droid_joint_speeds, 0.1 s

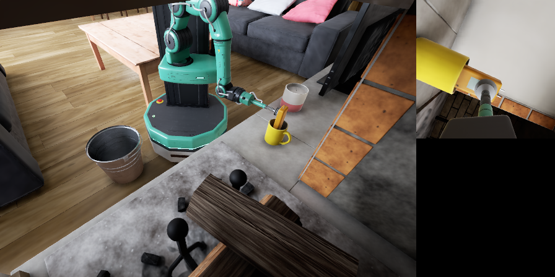R joints -54 17 60 96 0 -82 -120, 388 449 555, 59 80 1, -40 29 87, 0. Torso joints 267. Camera 1024 198 1024, -70 -3 -71, -6 100 2

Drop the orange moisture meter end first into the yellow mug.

[0.00, 0.17, 0.05, -0.14, 0.00, -0.09, 0.00, 1.00, 0.000]
